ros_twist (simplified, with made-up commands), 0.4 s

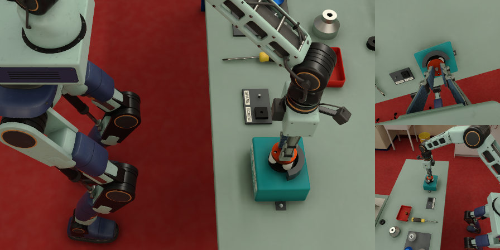R 559 -277 895, -1 0 -100, -4 -100 0, 20. Base. Camera 337 -857 1891, 1 54 -84, 100 0 1

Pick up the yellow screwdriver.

twist: {linear: {x: -0.001, y: 0.000, z: 0.009}, angular: {x: 0.00, y: 0.00, z: 0.01}}
gripper: {position: 0.020}
cmd_vel: {linear: {x: 0.000, y: 0.000}, angular: {z: 0.000}}
